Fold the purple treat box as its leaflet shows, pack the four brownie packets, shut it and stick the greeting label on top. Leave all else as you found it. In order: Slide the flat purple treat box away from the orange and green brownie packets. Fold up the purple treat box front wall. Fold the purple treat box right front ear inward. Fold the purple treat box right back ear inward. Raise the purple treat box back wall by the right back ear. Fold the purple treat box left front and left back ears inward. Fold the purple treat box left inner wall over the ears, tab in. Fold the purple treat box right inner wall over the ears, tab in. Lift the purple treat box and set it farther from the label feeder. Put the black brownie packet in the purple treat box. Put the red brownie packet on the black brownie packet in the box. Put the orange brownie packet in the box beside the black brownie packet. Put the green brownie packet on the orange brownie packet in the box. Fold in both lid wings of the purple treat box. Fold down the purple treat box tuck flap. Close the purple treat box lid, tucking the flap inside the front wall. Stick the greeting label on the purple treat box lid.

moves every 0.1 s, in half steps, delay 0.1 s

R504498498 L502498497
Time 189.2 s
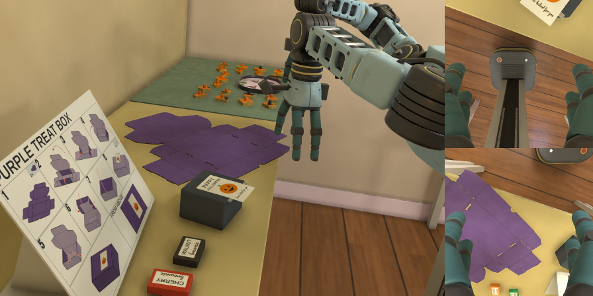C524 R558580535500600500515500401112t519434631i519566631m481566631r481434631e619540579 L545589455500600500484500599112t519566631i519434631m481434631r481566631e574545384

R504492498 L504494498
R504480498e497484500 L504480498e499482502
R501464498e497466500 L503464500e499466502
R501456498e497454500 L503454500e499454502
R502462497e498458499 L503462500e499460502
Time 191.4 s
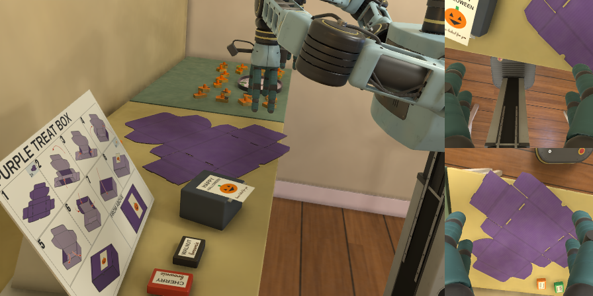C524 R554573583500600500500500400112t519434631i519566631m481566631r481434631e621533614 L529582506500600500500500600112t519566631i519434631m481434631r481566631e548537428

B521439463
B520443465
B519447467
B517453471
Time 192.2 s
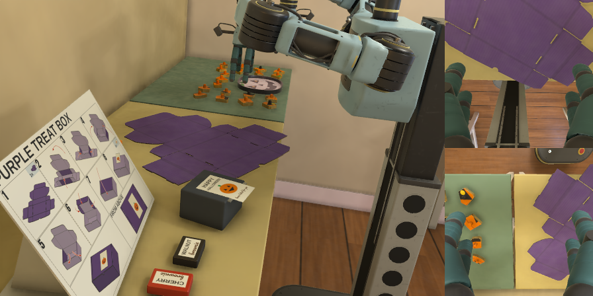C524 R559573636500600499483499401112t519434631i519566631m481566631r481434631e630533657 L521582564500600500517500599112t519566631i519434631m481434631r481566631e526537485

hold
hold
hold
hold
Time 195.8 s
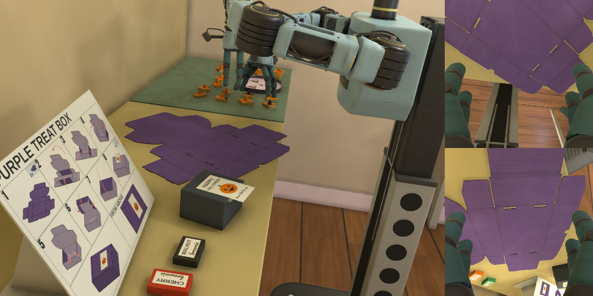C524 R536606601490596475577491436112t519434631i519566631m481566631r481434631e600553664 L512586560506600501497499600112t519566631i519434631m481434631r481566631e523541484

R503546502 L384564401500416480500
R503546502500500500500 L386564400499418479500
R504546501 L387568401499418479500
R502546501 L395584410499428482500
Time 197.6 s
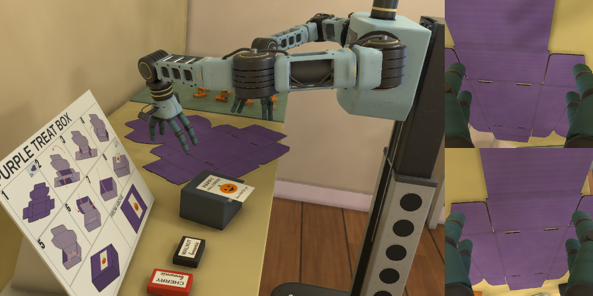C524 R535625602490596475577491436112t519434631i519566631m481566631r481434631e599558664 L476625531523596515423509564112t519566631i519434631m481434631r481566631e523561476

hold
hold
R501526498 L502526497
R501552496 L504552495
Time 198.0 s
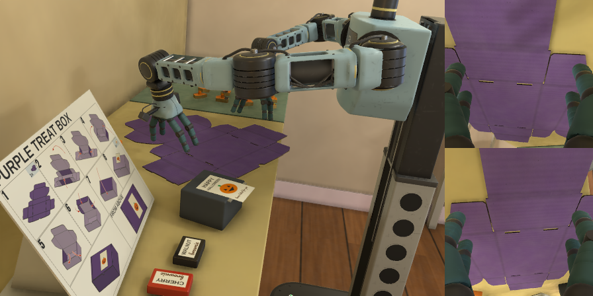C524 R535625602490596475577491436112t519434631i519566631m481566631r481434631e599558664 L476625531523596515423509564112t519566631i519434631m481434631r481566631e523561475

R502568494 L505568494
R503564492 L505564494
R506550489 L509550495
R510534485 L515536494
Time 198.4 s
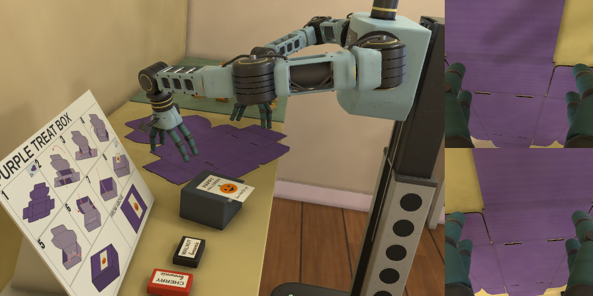C524 R535634602490596475577491436112t519434631i519566631m481566631r481434631e598561663 L476634530523596515423509564112t519566631i519434631m481434631r481566631e524565477

R513520480 L525522491
R516510477 L530512488
R516504482500496500500 L536504487500496500500
R515502491500492500500 L538504487500492500500
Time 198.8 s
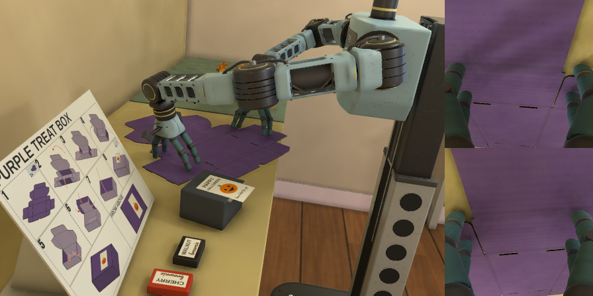C524 R537639600490596475577491436112t519433631i519566631m481566631r481434631e596562663 L479639530522596515423508564112t519568630i519434631m481434631r481566631e524567474

R515502504500488500500 L547502486500488497500t500497501
R516502512498484499500t500503501 L556502483500484497500
R516500518498482499500 L564500484500482497500t500495502
R516500518498482499500t501504502 L569500483500482497500
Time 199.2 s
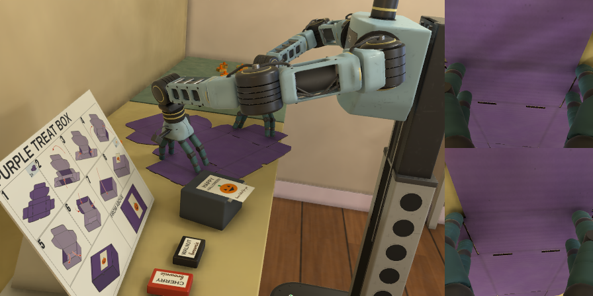C524 R539639599491596475580492441112t518432630i519566631m481566631r481434631e597562663 L485639528521596516420507559112t518569630i519434631m481434631r481566631e526567466

R516500518498482499500 L570500486500482497500t500494502
R516502518498482499500t501504502 L571500487500482497500t500495502
R516502518500482497500 L571502487500482497500t500495502
R516502515500482497500 L571502485498482496500e520490452
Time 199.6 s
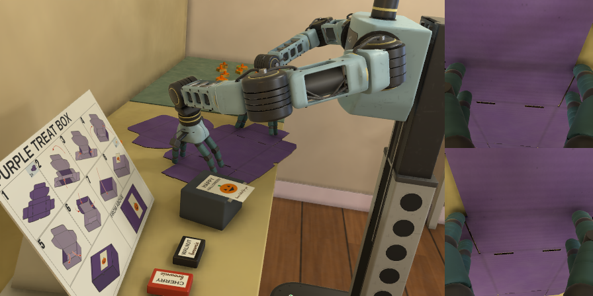C524 R541639602493596474586492449112t518433631i519566631m481566631r481434631e600561664 L495639525519596519414507551112t519567631i519434631m481434631r481566631e529567455

R516502515500482497500 L571502485499482494500
R514502514498482499500t501504501 L572502486499482494500t500495502
R514502514498482499500 L571502487501480496500
R514502511500480497500t502504501 L573502489500480497500
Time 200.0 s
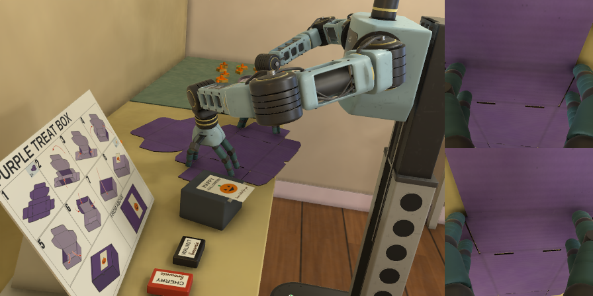C524 R543639604496596473591492458112t518433631i519566631m481566631r481434631e602561664 L506639523517596520410507542112t518567631i519434631m481434631r481566631e532565448

R514502511500480497500 L573502489500480497500
R515502510500480497500 L573502489498482496500t500495502
R515502510500482497500 L573502489499482494500
R515502510500482497500 L573502491499482494500
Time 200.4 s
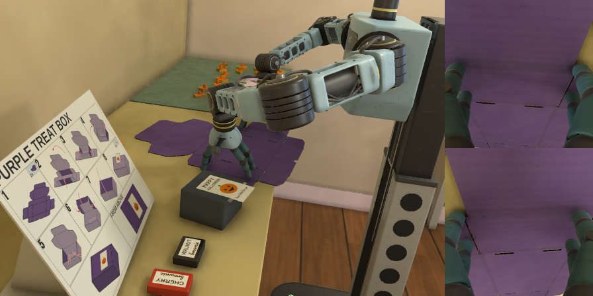C524 R545639606499596473595492469112t519434631i519566631m481566631r481434631e604560664 L516639522514596522405507532112t518566631i519434631m481434631r481566631e536565441

R515502507500482497500 L575502493501482496500
R515502507500482497500t500504502 L572502493500482497500
R516502502500486497500 L562502493500486497500
R520500500 L551504494500490497500t501495502
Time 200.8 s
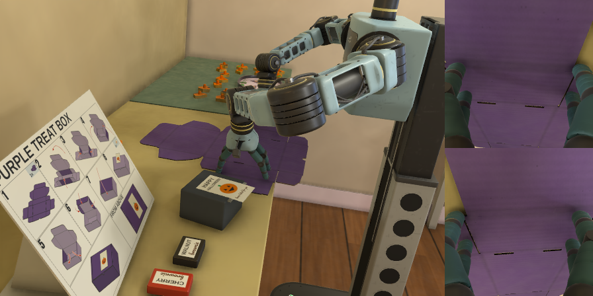C524 R547639608502596474597492478112t519433631i519566631m481566631r481434631e605560664 L527639520512596524403507522112t518566631i519434631m481434631r481566631e540565436

R524500499t500505502 L541504494
R527500495497498498500t500505502 L535504494
R522502495 L527502495
R514500496 L515500497
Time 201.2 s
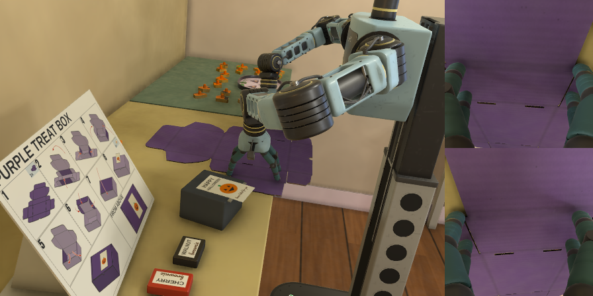C524 R550639608503596474598492482112t519434631i519566631m481566631r481434631e607559665 L534639520511596524402507518112t519566631i519434631m481434631r481566631e543565434

R504488498500500497500t499505502 L503488500
R496470499 L496470502
R493440499t499504501 L493442502
R496414499t500498499 L496416502t500502499e497464495
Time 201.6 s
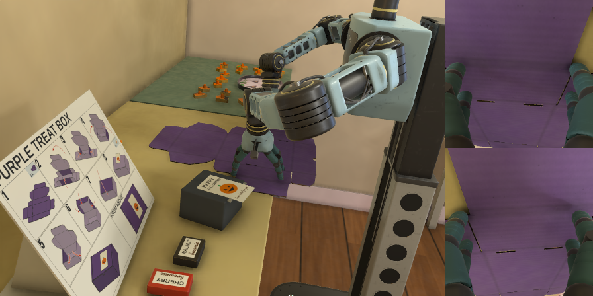C524 R551637607503596473598491482112t519437633i519566631m481566631r481434631e607559665 L535637519512596524402508518112t519562633i519434631m481434631r481566631e543565433

R498396499t500496498 L498398499t499504498
R501396498 L501396498
R503422500 L501422498
L503456500t500501500
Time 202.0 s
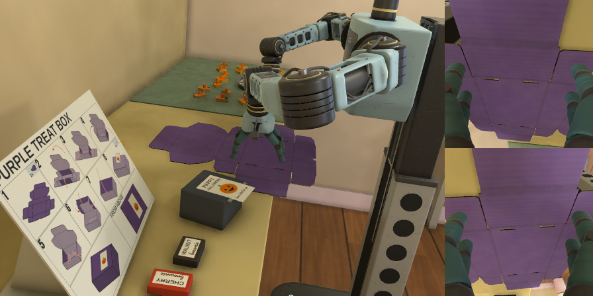C524 R550623607503596473598491482112t518435631i519566631m481566631r481434631e610556665 L535623520512596524402508518112t519565631i519434631m481434631r481566631e543559432

hold
hold
R501498498
hold
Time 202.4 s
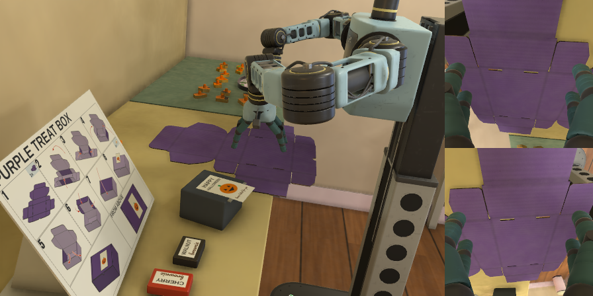C524 R550617607504596473598491482112t518434631i519566631m481566631r481434631e611554665 L535617520513596524402508518112t518566631i519434631m481434631r481566631e543557432

B496499500
B486496500
B471491499
B457486499
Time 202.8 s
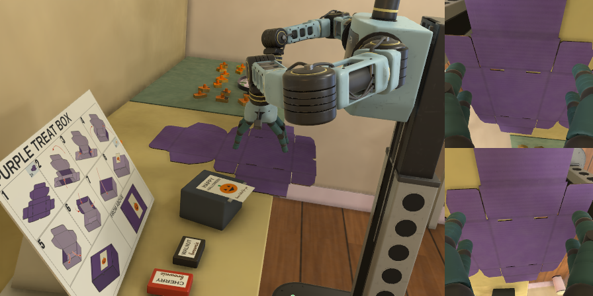C524 R553618607505596473598490482112t518434631i519566631m481566631r481434631e613554665 L537618520513596524402509518112t518566631i519434631m481434631r481566631e545557432

B447483498
B442482498
B443482498
B449484499
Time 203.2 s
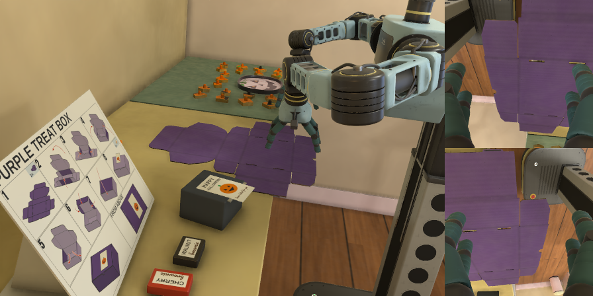C524 R578617611503596473598491482112t518434631i519566631m481566631r481434631e635554668 L562617523512596524402508519112t518566631i519434631m481434631r481566631e565557435

B459487499
B472492499
hold
hold
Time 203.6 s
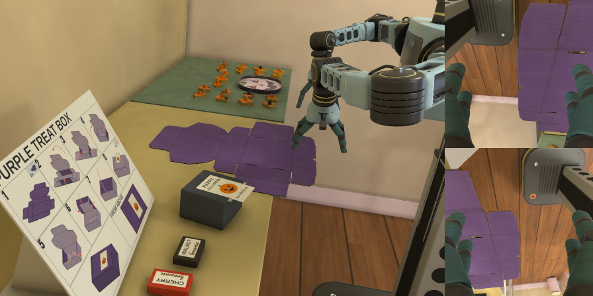C524 R594617613503596473598491481112t518434631i519566631m481566631r481434631e653555670 L578617526512596524402508519112t518566631i519434631m481434631r481566631e583557437

hold
L494502498
hold
hold
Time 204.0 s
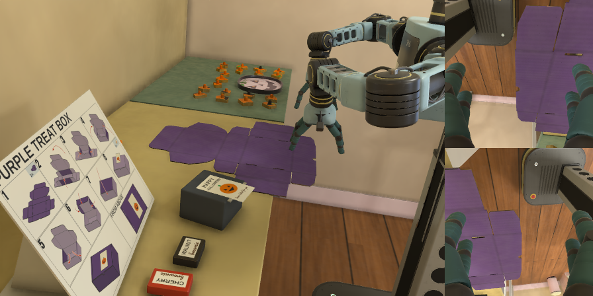C524 R591618613504596473598491481112t518434631i519566631m481566631r481434631e653555670 L575618525513596524402509519112t518566631i519434631m481434631r481566631e583557437

hold
hold
hold
hold
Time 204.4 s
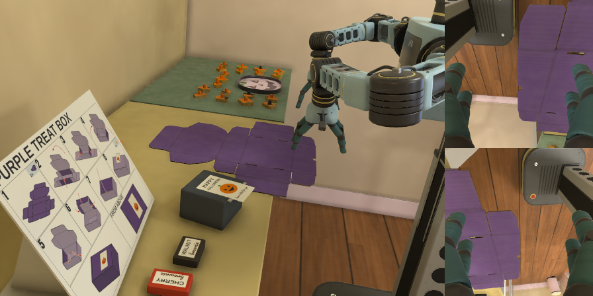C524 R593617613504596473598491481112t518434631i519566631m481566631r481434631e653554670 L576617525513596524402508519112t518566631i519434631m481434631r481566631e584557437

hold
hold
hold
hold
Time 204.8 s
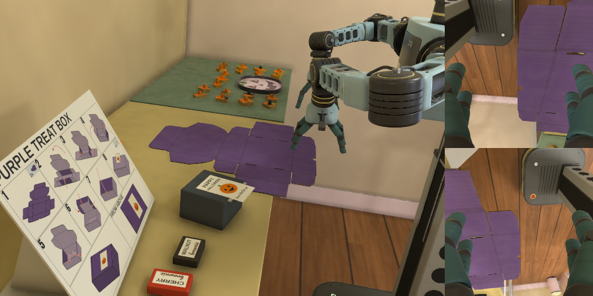C524 R593617613504596473598491481112t518434631i519566631m481566631r481434631e653554670 L576617525513596524402508519112t518566631i519434631m481434631r481566631e584557437

hold
hold
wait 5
R481504485504500501500t500512500i500488500m500488500r500512500 L506504512499500507500t500488500i500512500m500512500r500488500
R464508472507500501500 L509508525496498515500
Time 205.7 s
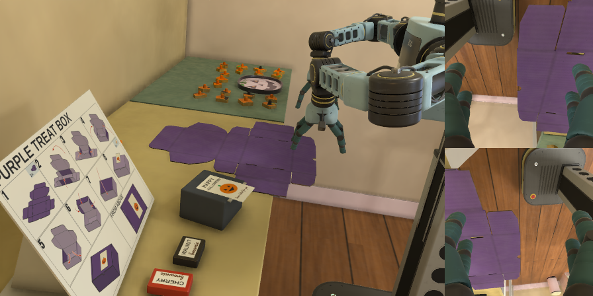C524 R592617613504596473598491481112t518435631i519565631m481565631r481435631e653554670 L576617525513596524402508519112t518566631i519434631m481434631r481566631e584557437

R447512461509500502500t500511500i500489500m500489500r500511500 L513512536495498522500t500490500i500511500m500511500r500489500
R441512456510500503500t500511499i500490499m500490499r500510499 L513512538494498523500t500490499i500510499m500510499r500490499
R439512455512500504500t500511500i500489500m500490500r500510500 L515512540496498525500t500489499i500511500m500511500r500489500
R440512453512500504500t500511500i500489500m500489500r500511500 L515512540496498525500t500489495i500511495m500511495r500489495
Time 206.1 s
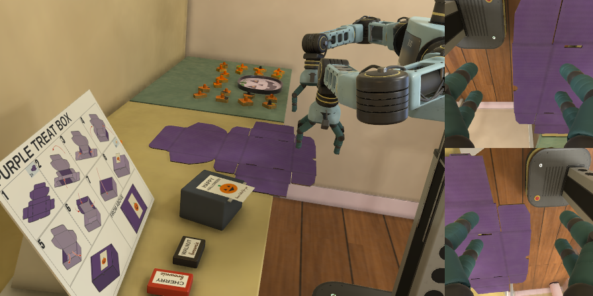C524 R584619607504597478598492481083t518451631i519551631m481551631r481449631e642557669 L577619531502598521402498518085t518550631i519449631m481449631r481551631e580558442

R440512453512500504500t500505500i500496500m500491500r500509500 L516514538496496525500t500487486i500512488m500512488r500488488
R439512455510500503500t500504500i500496500m500496500r500504500 L515514540496498525500t500484482i500517482m500517482r500483482
R441512456512498501500i500496500m500496500r500504500 L515514540496498525500t500487485i500514484m500514484r500486484
R441512456510498503500t500501500i500501500m500500499r500500499 L515514540496498525500t500496496i500505496m500505496r500495496
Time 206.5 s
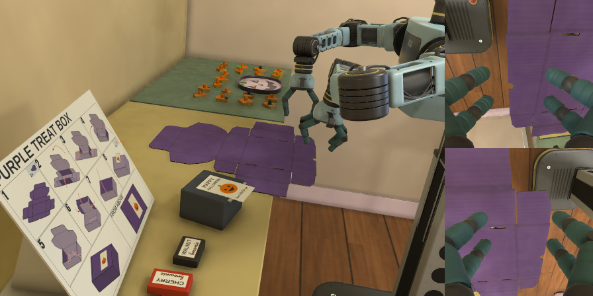C524 R574622600502599484598494481068t518459631i519543631m481542631r481458631e628561665 L579622537489598519402485517049t519531616i519466619m481466619r481534619e574560450

R441514456512500504500t500506500i500493500m500492500r500508500 L515514540496498525500t500494498i500511496m500511496r500489496
R439514455512500504500t500501500i500498500m500499500r500501500 L515512540495498526500t500498499i500502499m500502499r500497499
R441514456512500504500t500499500 L516514541495498526500t500492495i500512494m500512494r500488494e472510587
R441512456510500503500 L515514540495498526500t500501498i500499497m500499497r500501497
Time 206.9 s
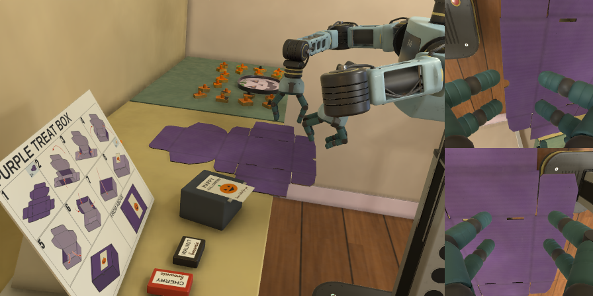C524 R564624594502600491598497481061t518462631i519539631m481538631r481462631e615563657 L581624543475596516405473516035t519525612i519475614m481475614r481525614e569563462

R441512456510500503500 L515516540494498523500t500497498i500505496m500505496r500495496
R444514458510500503500 L513518538494498523500t500502499i500497498m500497498r500503498
R451518462510500503500 L513524538496498525500t500502501i500496500m500496500r500504500
R459522468508500503500 L513530536496498525500t500503501
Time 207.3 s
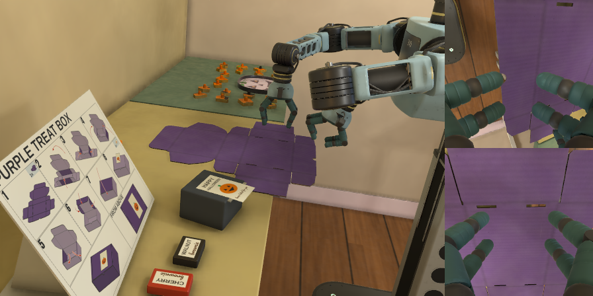C524 R555626587501600496598498481063t518460631i519540631m481539631r481461631e605564648 L582627550462592512409461516030t519524609i519477610m481477610r481523610e565565476

R470526476506500502500 L510540533499498524500
R481530485 L506550528497498523500
R489532491 L502560520500498520500
R497532495 L501566511500500516500
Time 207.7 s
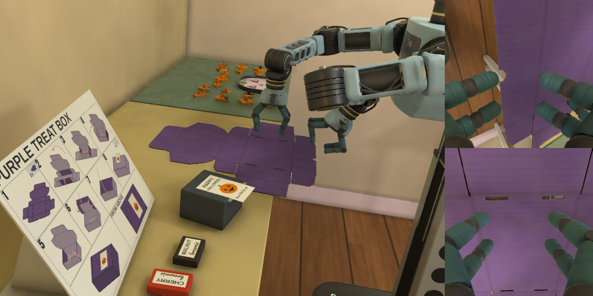C524 R549631584501600500598499481063t518460631i519540631m481540631r481460631e600566641 L583633555450586510415449516036t519526611i519474611m481474611r481526611e566569489

R500532497 L499568504503500512500
R502530497 L497566500503500510500
R503520500 L497548500502500507500
R503510500 L498528499
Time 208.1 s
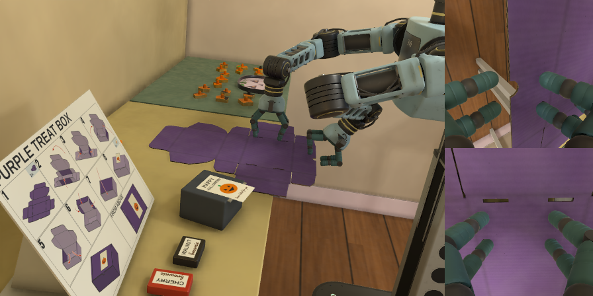C524 R549636583500600500598499481063t518460631i519540631m481540631r481460631e599568640 L582644556444582510419443515036t519526611i519474611m481474611r481526611e568575493

hold
hold
hold
hold
R501510498 L489498501t500497498i500503498m500503498r500497498
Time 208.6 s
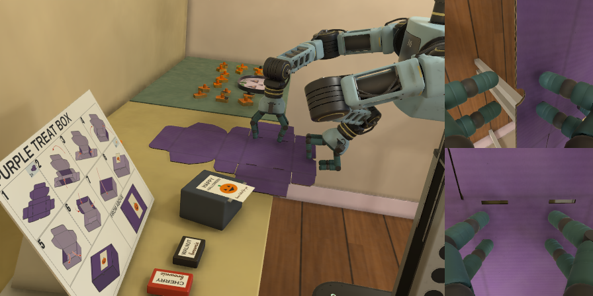C524 R549637583500600500598500481063t518460631i519540631m481540631r481460631e599569640 L582646556443582511420443515036t519526611i519474611m481474611r481526611e569577494

R501518498 L475498503
R501524498e498504493 L459498506t500496499i500504499m500504499r500496499e490480490
R501524498 L454496507t500495500i500505500m500505500r500495500
R501518498 L462482506t500495500i500505500m500505500r500495500
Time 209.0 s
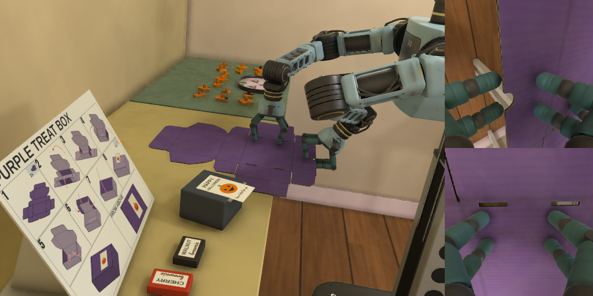C524 R549640583500600500598500481063t518460631i519540631m481540631r481460631e599570639 L578646557444582511419443515030t519523609i519477609m481477609r481523609e568576493

R501516498 L475464503t500495500i500505500m500505500r500495500
L482452504499500494500t500495500i500500499m500500499r500495500
R501516498 L482448504497500488500t500495500i500500499m500500499r500495500
L476452504496500476500t500495500i500500499m500500499r500495500
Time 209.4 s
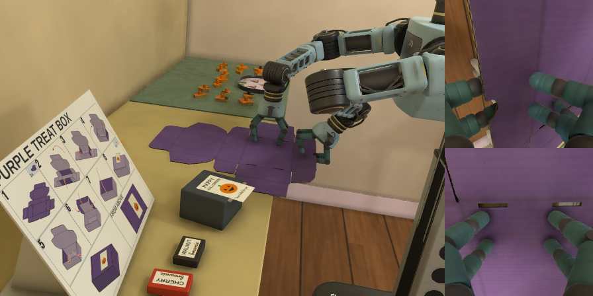C524 R549640583500600500598500481064t518460631i519540631m481539631r481461631e599569639 L574642558444583510419444515022t519516609i519478610m481478610r481517609e567572491

L473460505494500469500t500495500r500495500
Ri500499500 L473468505494500465500t500495500i500502499m500502499r500495500
L473478505493500464500t500495500r500495500
L473484505494500462500t500495500i500498500m500498500r500495500
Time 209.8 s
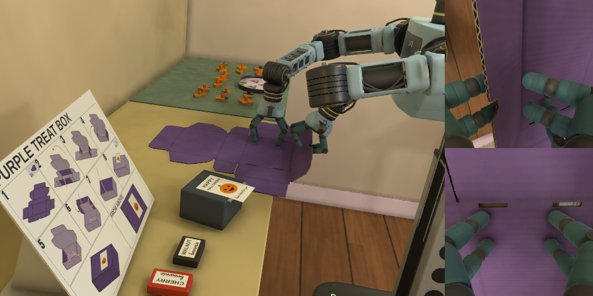C524 R549640583500600500598500481064t518460631i519540631m481540631r481461631e599569639 L571636558458590507411457517018t519510609i519476611m481476611r481512609e565567487

R503516500500498500500 L473488505494500462500t500495500i500498500m500498500r500495500
L473492505494500462500r500495500
L475496506494500462500t500500499i500504498m500504498r500498498
L475500506494500462500t500497496i500512494m500512494r500494494
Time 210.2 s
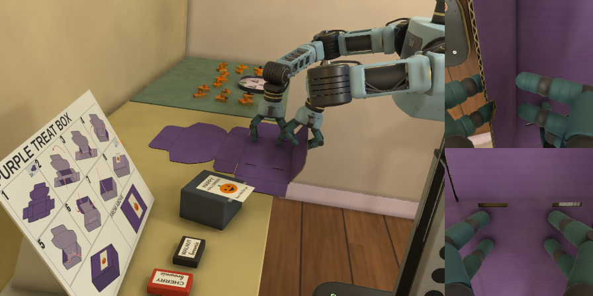C524 R549640583500600500598500481064t519460631i519540631m481539631r481460631e599569639 L568635559477597504405477518016t519505609i519473612m481473612r481506609e565566483

L475502506496500463500t500493493i500519489m500519489r500489489
L482502504497500472500t500491492i500521486m500521486r500487487
Ri500499501m500501501 Lt500494495i500515490m500515490r500491492
Lt500493498i500512491m500512491r500490495
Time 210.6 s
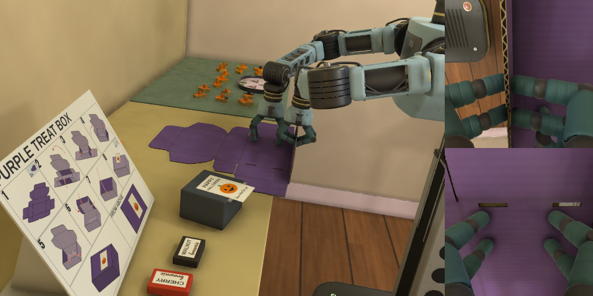C524 R549640583500600500598500481064t519460631i519540631m481539631r481460631e599569639 L565635559495600501402495519000t519499603i519485606m481485606r481498601e565567483

Rt500500501
hold
Lt500494496i500512490m500513490r500491493
Rm500502500 Lm500513489
R503502502
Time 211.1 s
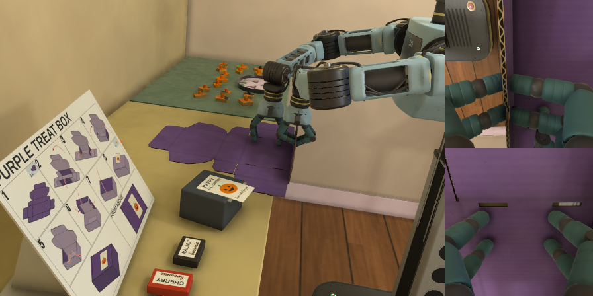C524 R549640583500600500598500481063t519460631i519540631m481539631r481460631e599569639 L565635559496600501402496519000t519497604i519484607m481484607r481497603e565567483

R505474504
R511448524493500502500 L499498502498498496500
R524424557485500503500t500501500 L502500501496498489500
R539416587475500506500i500501500m500499500 L506502499495500483500
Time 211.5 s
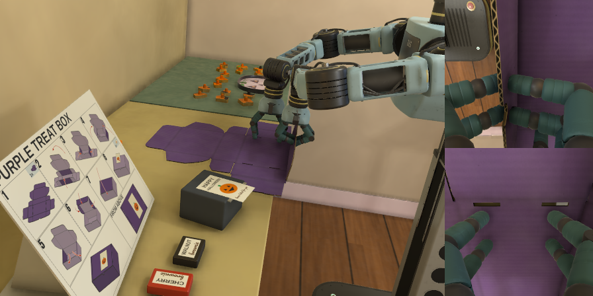C524 R549636585500600498598500481063t519460632i519539632m481541631r481460631e600568640 L564635559497600501402497519000t519497604i519484607m481483607r481497603e565567484

R548418607471500505500t500500499 L508504499496500479500
R564430604472500503500 L507504498496500476500
R588448585478500503500 L507504498496500476500
R599482558 L504504498496500476500i500514488m500514488r500491493
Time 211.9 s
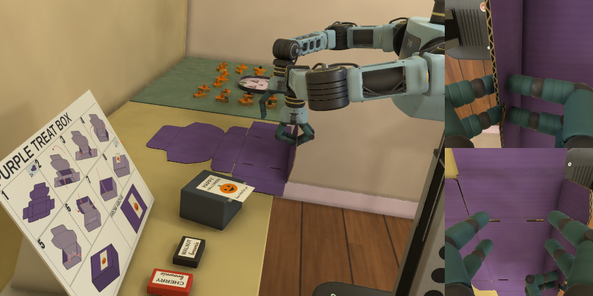C524 R557623600496599484598501481063t519460631i519540632m481540631r481460631e614563657 L565635559508600498402508518000t519497604i519483608m481483608r481497603e565568485

R589522532 L505504497496500476500
R552548515 L505504497498500480500
R502556507
R460544502 Lt500495497i500515487m500515487r500491494
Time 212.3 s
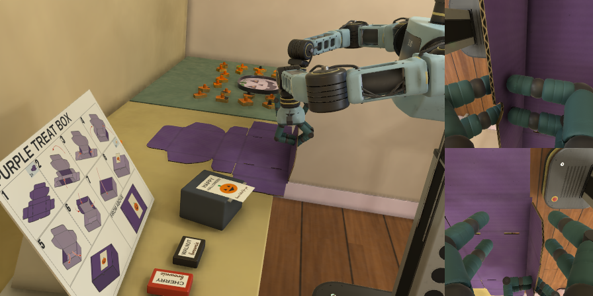C524 R569626606495598480598501481063t519460631i519540632m481540631r481460631e630562665 L566636559519598497404520518000t519497604i519482608m481483608r481497602e566569486

R431526497
R424510483e435506466 L502502497498500499500
R425502466e430506460 L502502497
R436498449
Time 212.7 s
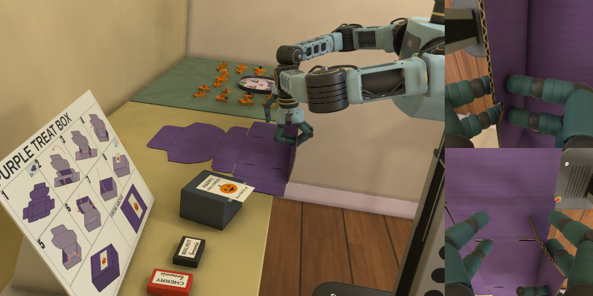C524 R559631605497598479598499481063t519460631i519540632m481542631r481460631e624565662 L566636559521598496404521518000t519497604i519482608m481483608r481497602e566569486

R452500434m500497500
R472498422m500496500
R494498417
R513498419m500496500
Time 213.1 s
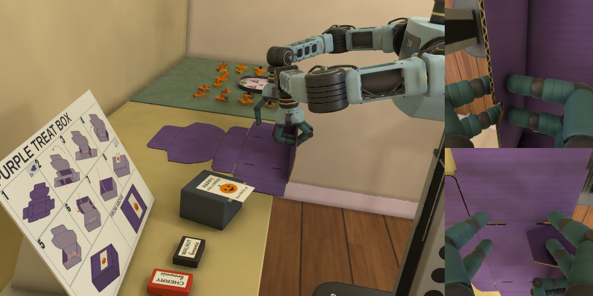C524 R552631595497598480598500481063t519460631i519540632m481540631r481460631e613566655 L566636559521598496404521518000t519497604i519482608m481483608r481497602e566569487

R530498427
R535498443
Lt500495498i500515486m500516486r500492495
Rm500501500
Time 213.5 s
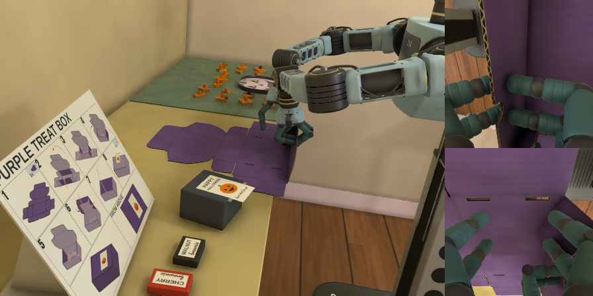C524 R555631585496598480598500481063t519460631i519540632m481537631r481460631e609567651 L566636559521598496404521518000t519497604i519482608m481482608r481497602e566569487

R505500494m500502500
Rm500503500
hold
Rm500503500
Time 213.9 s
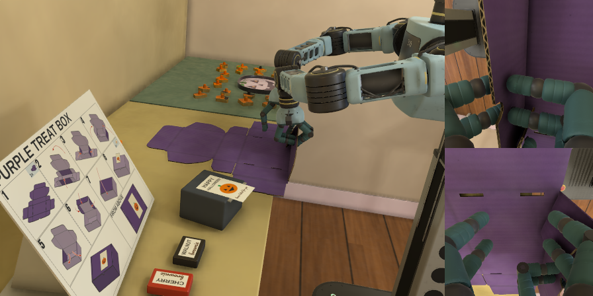C524 R556631583496598480598500481063t519460631i519540632m481538631r481460631e609567651 L566636559521598496404521518000t519497604i519482608m481483608r481497602e566569487

Rm500503500
R491490511m500503500
R470474535m500503500
R451464553497512498500
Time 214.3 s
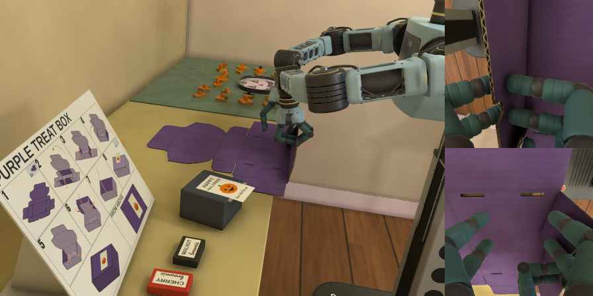C524 R555630584496598480598500481063t519460631i519540632m481539631r481460631e609567651 L566636559521598496404521518000t519497604i519482608m481483608r481497602e566569487

R443462559489536491500m500502500
R447470555481560485500m500501500
R453476550476576481500m500499500
R457480545475584480500
